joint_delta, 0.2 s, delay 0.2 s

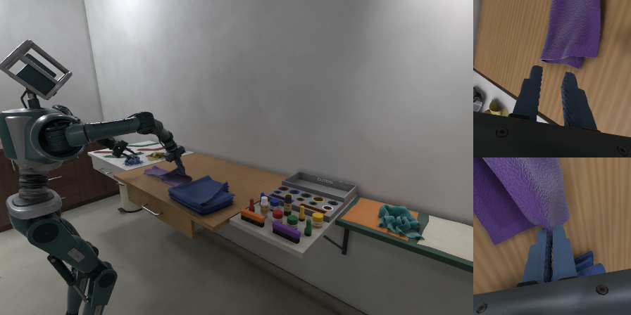R joints 97 20 -122 71 -92 52 -33, 631 -147 927, 37 -2 -93, 93 -4 37, 4. L joints 105 59 -136 115 10 -25 -164, 526 227 947, 72 -33 -61, -65 0 -76, 22. Torso joints 438. Base. Camera -193 -1348 1403, 71 64 -29, 67 -74 -1

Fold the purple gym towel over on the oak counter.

R483538462621247422714496 L498500501499498500501500 B500500500
